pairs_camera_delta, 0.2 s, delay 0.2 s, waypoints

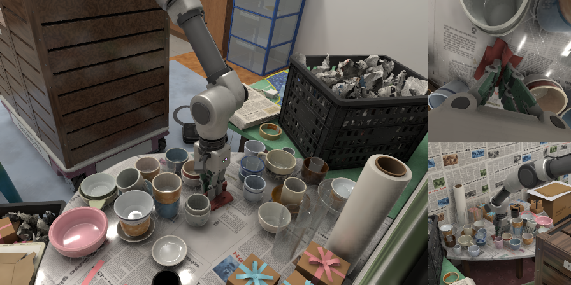R -5 128 843, 0 84 54, -77 -34 54, 8. Camera 630, 9 -80 -59

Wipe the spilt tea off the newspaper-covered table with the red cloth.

position x=+14 y=+2 z=+2 rotation rx=+0.6 ry=-0.5 rz=+0.7 grip=-3
